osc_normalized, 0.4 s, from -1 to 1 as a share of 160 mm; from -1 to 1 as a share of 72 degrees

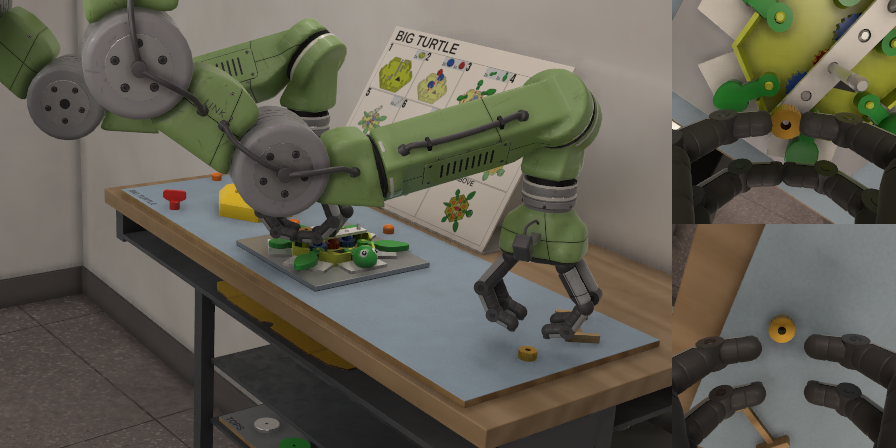R 500 -362 36, 0 0 -100, -49 87 0, 27, tips 18 -21 130, 18 21 131, -18 22 131, -18 -21 131. L 416 -7 42, 0 0 -100, 64 -77 0, 15, tips 18 16 130, 18 -15 130, -18 -7 126, -18 6 126. Base. Camera -344 -1142 522, 55 77 -31, 82 -57 5

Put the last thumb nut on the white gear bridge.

[-0.001, 0.000, 0.002, 0.000, 0.000, 0.000, 0.58, 0.000, 0.000, 0.000, 0.000, 0.000, 0.000, 0.000, 0.000, 0.000, 0.000, 0.000, 0.000, -0.018, 0.095, -0.003, -0.001, -0.001, -0.718, 1.00, 0.000, -0.007, 0.001, 0.000, 0.006, 0.000, 0.000, 0.001, 0.002, 0.000, -0.006, 0.003, 0.000, 0.000, 0.000]
